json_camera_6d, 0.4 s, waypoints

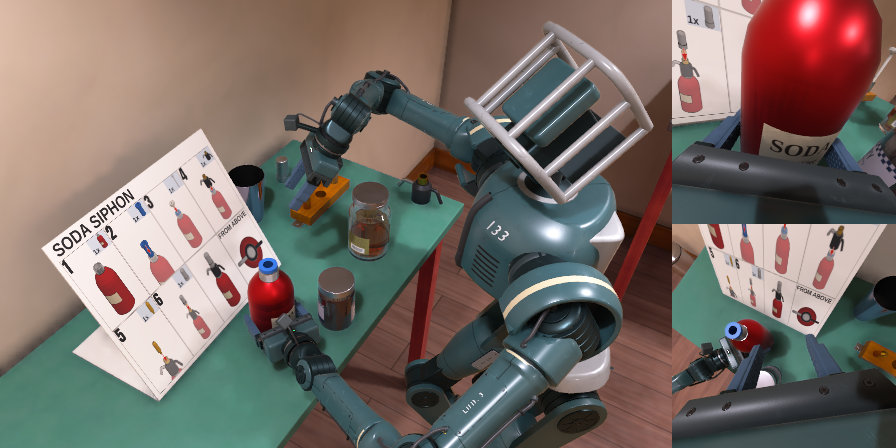R -85 -62 1276, -54 69 48, -17 -65 74, 59. L -138 187 1347, -48 -44 76, 87 -33 37, 93. Base. Camera 1914, 0 -75 -66
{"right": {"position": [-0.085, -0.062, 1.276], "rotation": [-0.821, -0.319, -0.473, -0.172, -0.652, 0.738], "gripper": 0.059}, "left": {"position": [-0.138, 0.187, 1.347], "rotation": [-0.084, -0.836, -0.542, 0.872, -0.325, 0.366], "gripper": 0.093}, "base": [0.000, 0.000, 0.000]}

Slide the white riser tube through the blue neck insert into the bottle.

{"right": {"position": [-0.038, -0.165, 1.380], "rotation": [-0.830, -0.428, -0.358, 0.017, -0.661, 0.750], "gripper": 0.059}, "left": {"position": [-0.138, 0.187, 1.347], "rotation": [-0.085, -0.836, -0.543, 0.872, -0.325, 0.365], "gripper": 0.076}, "base": [0.000, 0.000, 0.000]}
